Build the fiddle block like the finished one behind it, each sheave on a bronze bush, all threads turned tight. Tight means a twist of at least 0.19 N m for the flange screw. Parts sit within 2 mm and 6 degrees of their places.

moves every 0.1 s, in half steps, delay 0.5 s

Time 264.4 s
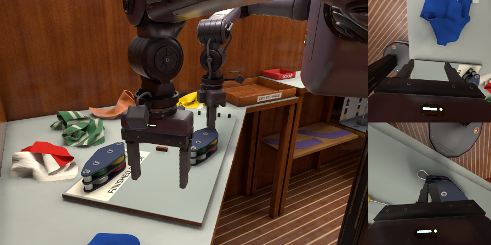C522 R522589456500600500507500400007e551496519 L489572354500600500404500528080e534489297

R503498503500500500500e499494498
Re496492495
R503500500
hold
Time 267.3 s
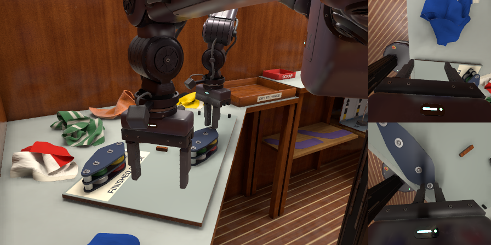C522 R522589456500600500422500562022e548471507 L489572354500600500404500528080e534489297

R503498500500382500500
R504498502500392500478
R504498502500434500500
R501500502500476500500
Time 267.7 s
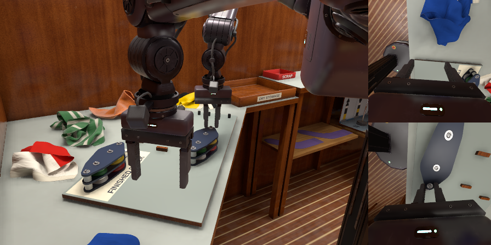C522 R522588456500600500402500478022e548471507 L489572354500600500404500528080e534489297

hold
R501500502
hold
hold
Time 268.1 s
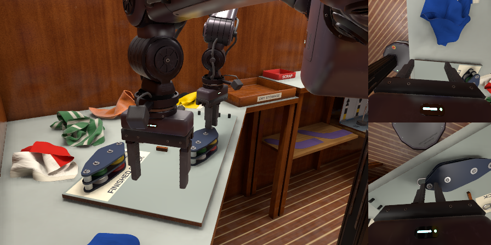C522 R522588456500600500452500412018e548466503 L489572354500600500404500528080e534489297

hold
R501500502500550500500
R501500502500600500500
R503500500498616501500
R504500502498618501500
R504500502500618500500
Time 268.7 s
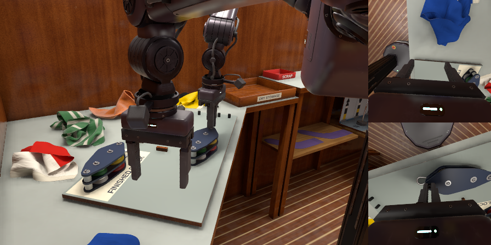C522 R522588456500600500454500411007e548466503 L489572354500600500404500528080e534489297

R504500502500616500500e499526514
R504500502500616500500
R504500502500618500500
R503500500500618500500
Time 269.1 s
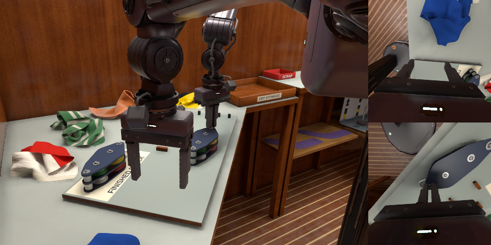C522 R522588456500600500407500463007e548472509 L489572354500600500404500528080e534489297

R503500500500616500500e500524510
R503500500500616500500
R503500500500618500500
R503500500498616501500e502524509
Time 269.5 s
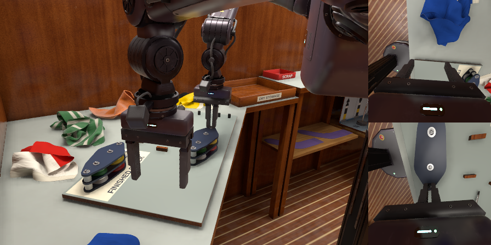C522 R522588456500600500413500550007e549479513 L489572354500600500404500528080e534489297

R503500500498616501500
R503500500500618500500
R503500500500618500500
R502500499498616501500e502522506
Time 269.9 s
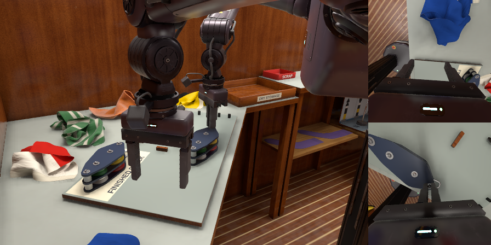C522 R522588456500600501485499599007e549484515 L489572354500600500404500528080e534489297

R502500499498616501500
R502500499498616501500e499510498
R502500499497618500500e498496494
R502500499498618501500
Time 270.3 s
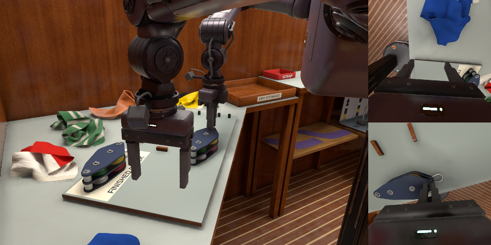C522 R522588456500600501568500573007e550490517 L489572354500600500404500528080e534489297

R502500499500616500500e497500497
R502500499500616500500e496498495
R502500499498618501500e500506500
R500500500498618501500
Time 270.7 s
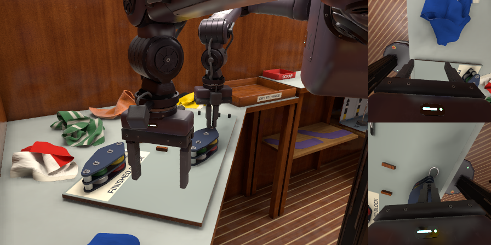C522 R522588456500600500600500493007e550491518 L489572354500600500404500528080e534489297

R500502500498608501515
R500500500498568501500
hold
hold
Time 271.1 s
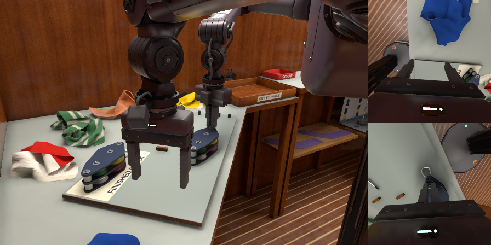C522 R522589456500600501557501418007e550492518 L489572354500600500404500528080e534489297

hold
hold
hold
hold
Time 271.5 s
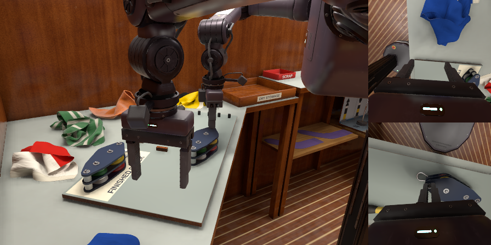C522 R522589456500600500497500400007e551495519 L489572354500600500404500528080e534489297

hold
R503500500500450500500
R503500500500400500500e495478494
R501498502500386500500
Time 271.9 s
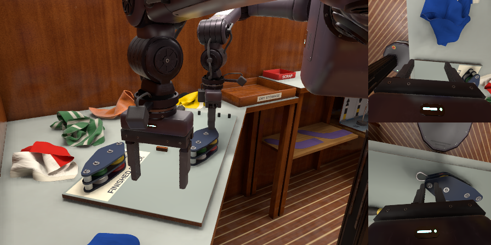C522 R522589456500600500497500400022e551496519 L489572354500600500404500528080e534489297

R501498502500384500500
R503500500500382500500e495478491
R503498500500382500500
R504498502500384500500
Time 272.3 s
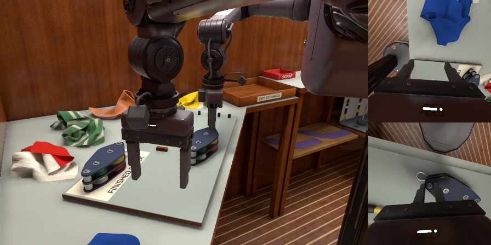C522 R522589456500600500523500403022e551493519 L489572354500600500404500528080e534489297

R503500503500384500500e497476493
R501500502498382501500
R503498500498382501500e497474487
R504498502500384500500
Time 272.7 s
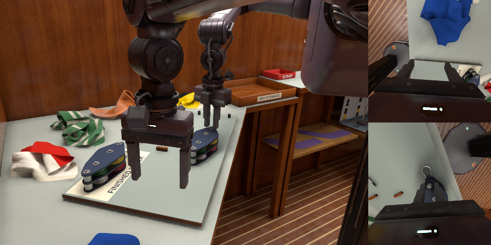C522 R522589456500600500594500467022e550489517 L489572354500600500404500528080e534489297

R503498500501384502500
R503500500500384500500e495474484
R501500502500382500500
R501498502500382500500
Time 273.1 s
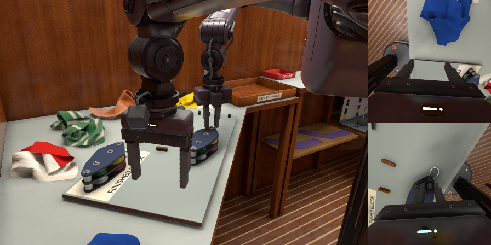C522 R522589456500600500590500544022e549483515 L489572354500600500404500528080e534489297

R504498502500384500500e498472481
R503498503498384501500
R503498500498382501500
R503500500500382500500e497492493
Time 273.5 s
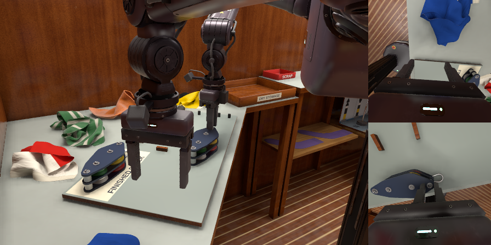C522 R522589456500600500523500597022e548477511 L489572354500600500404500528080e534489297

R503500500500384500500e496500495
R501500502500384500500e498504501
R503498503500382500500e500502500
R503498500500384500500e499502498
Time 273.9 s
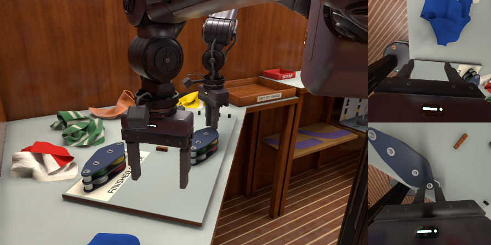C522 R522589456500600500438500578022e548471508 L489572354500600500404500528080e534489297

R503498500500384500500
R503500500500382500500
R501500502500390500478
R503498503500432500500
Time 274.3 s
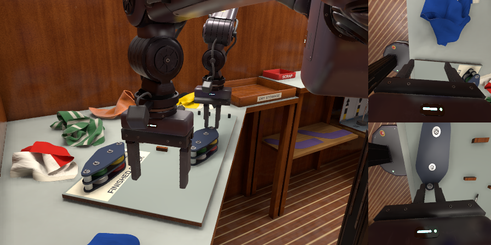C522 R522589456500600500400500500022e548471508 L489572354500600500404500528080e534489297

hold
hold
R503500500
hold
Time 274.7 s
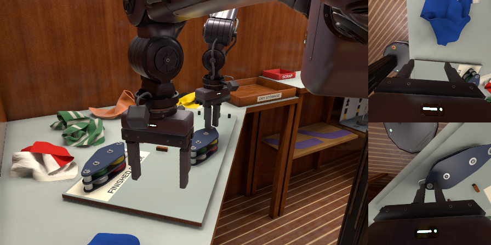C522 R522589456500600500445500417022e548468505 L489572354500600500404500528080e534489297

hold
hold
R503500500500550500500
R503500500500598500500
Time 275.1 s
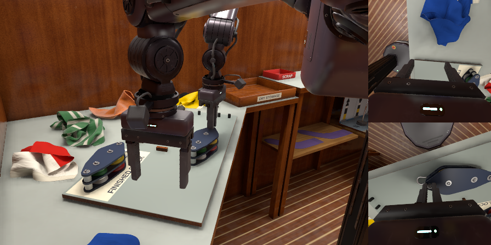C522 R522589456500600500453500412008e548467504 L489572354500600500404500528080e534489297

R503500500500614500500
R503500500500616500500e500528518
R503500500498618501500
R504500502498618501500
R504500502500618500500
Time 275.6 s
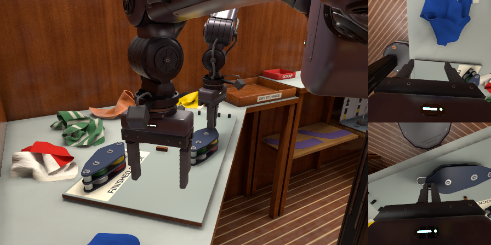C522 R522589456500600500432500427008e548470507 L489572354500600500404500528080e534489297

R501500502500618500500e499524511
R501500502500618500500
R503500500500616500500
R503500500498616501500
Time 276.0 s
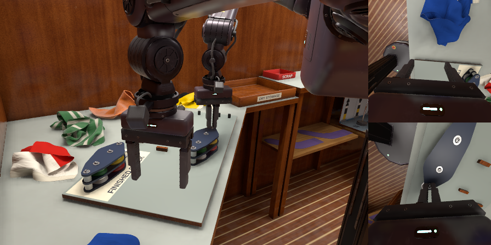C522 R522589456500600500400500507008e549476511 L489572354500600500404500528080e534489297

R503500500498616501500e503524510
R503500500500618500500
R503500500500618500500
R503500500500616500500e502522509
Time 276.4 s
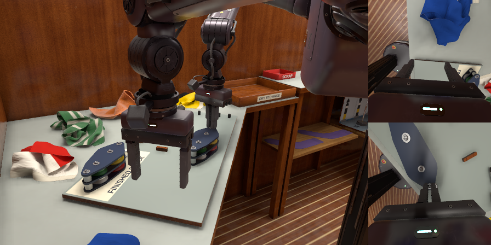C522 R522589456500600500444500583008e549482514 L489572354500600500404500528080e534489297

R503500500500616500500
R503500500498616501500
R503500500498618501500e503522503
R503500500500618500500e497500497
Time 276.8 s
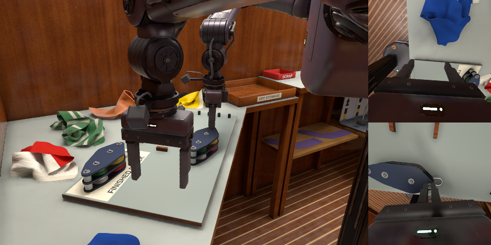C522 R522589456500600500529500596008e550488517 L489572354500600500404500528080e534489297

R503500500500616500500e496496495
R502500499500616500500e498502501
R502500499498618501500e499496498
R502500499498618501500
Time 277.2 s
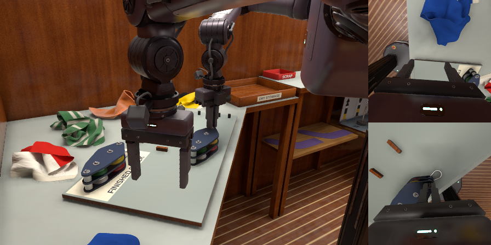C522 R523589456500600500593500537008e551493518 L489572354500600500404500528080e534489297

R502500499498616501500e501518502
R500500500498616501500
R500500500498608501514e503516503
R500500500500568500500
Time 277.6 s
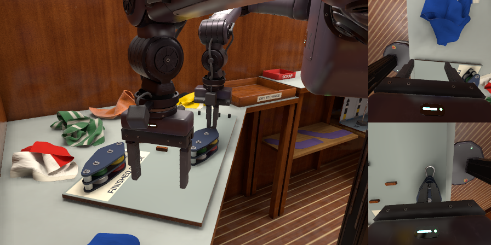C522 R523589456500600500580500441008e550492518 L489572354500600500404500528080e534489297

R501500502500524500500
hold
hold
hold
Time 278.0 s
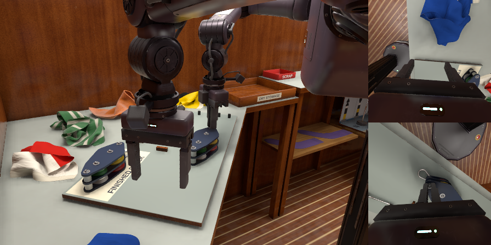C522 R523589456500600500517500401008e551495519 L489572354500600500404500528080e534489297

R503500500
hold
hold
hold
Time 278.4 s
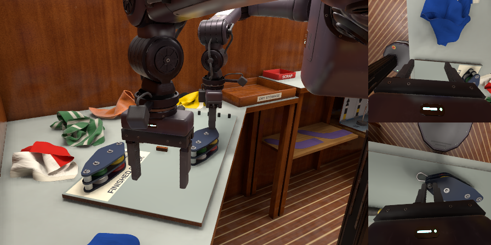C522 R522589456500600501496501400022e551495519 L489572354500600500404500528080e534489297

R504498502500454500500
R504498502500406500500
R501498502500390500500e497482497
R501500502500390500500
R503500500500390500500e495478491
R503498500500390500500
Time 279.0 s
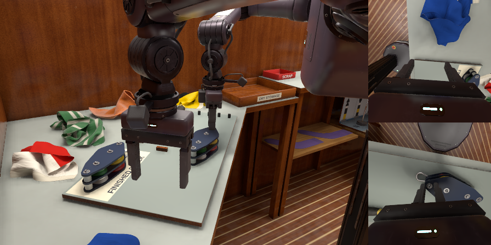C522 R522589456500600500501501400022e551495519 L489572354500600500404500528080e534489297

R503498500500390500500
R503498500500390500500e495476491
R503500503500390500500
R503500503500390500500
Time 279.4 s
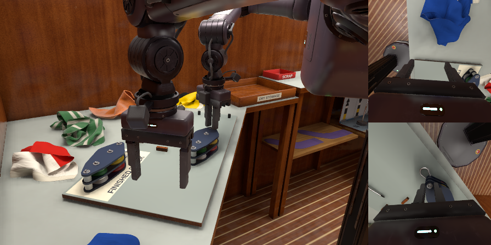C522 R523589456500600500575500434022e550491518 L489572354500600500404500528080e534489297

R503498500500390500500e497476490
R503498500500390500500
R501498502500390500500e496474485
R503500500500390500500
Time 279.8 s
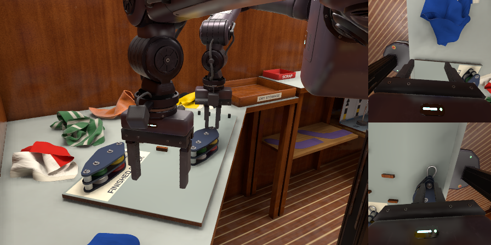C522 R523589456500600500599500512022e550486516 L489572354500600500404500528080e534489297

R503500500500390500500
R503498500500390500500e496474483
R501498502500390500500
R501498502498392501500
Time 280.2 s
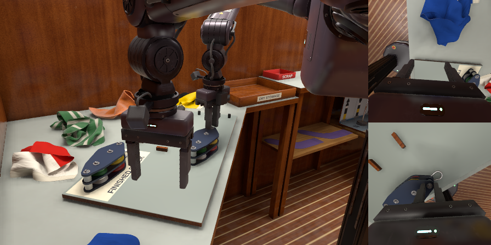C522 R523589456500600500557500582022e549480513 L489572354500600500404500528080e534489297

R503498500497390500500e499474483
R504500502500390500500e497490490
R503500500500390500500
R503500500500390500500e498506501
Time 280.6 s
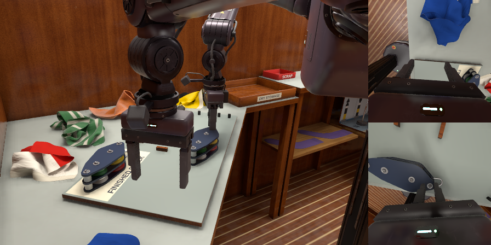C522 R523589456500600501477499597022e548475510 L489572354500600500404500528080e534489297

R501498502500390500500
R503498503500392500500e500502500
R503498500500390500500e499500498
R503500500500398500478
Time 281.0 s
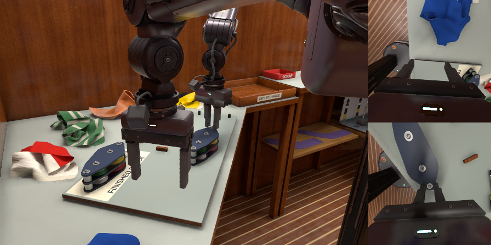C522 R523589456500600500412500547022e548471508 L489572354500600500404500528080e534489297

R501500502500436500500
hold
R504498502
hold
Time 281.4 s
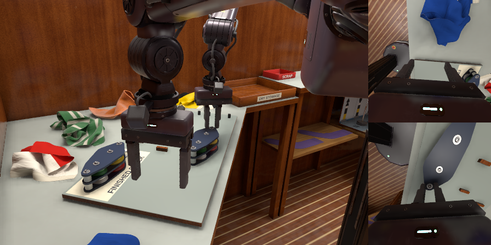C522 R523589456500600500406500466022e548472508 L489572354500600500404500528080e534489297

hold
hold
hold
hold
